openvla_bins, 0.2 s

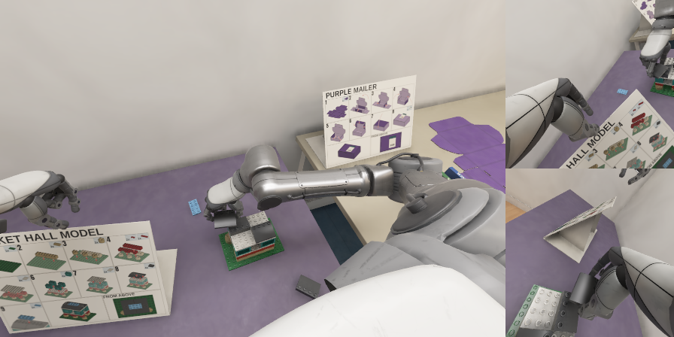R -84 143 703, 0 65 76, -100 7 -6, 39, tips 12 11 134, 16 85 135, 7 48 68, -11 47 60. L -380 95 494, 0 65 76, -14 75 -65, 10, tips 15 -32 135, 16 -69 135, 7 -47 80, -11 -43 72. Base. Camera 778, 0 -66 -75

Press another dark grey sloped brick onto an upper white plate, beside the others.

143 146 110 128 115 115 59 128 128 128 128 128 128 128 128 128 128 128 128 128 128 128 128 128 128 24 128 128 128 128 128 128 128 128 128 128 128 128 128 128 128
